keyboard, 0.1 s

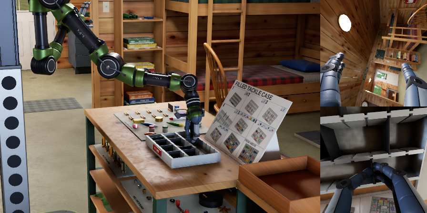R 145 679 1978, -3 100 8, -34 -9 94, 0, tips 0 -9 144, 12 5 146, -12 6 146. L -421 240 2961, 35 -29 89, 10 96 27, 126, tips 0 75 145, 12 -74 147, -12 -74 147. Base. Camera 718, 0 26 97, 100 -1 0

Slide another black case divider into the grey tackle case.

R> f1 thumb 0 -4 3 index 0 4 3 middle 0 4 2
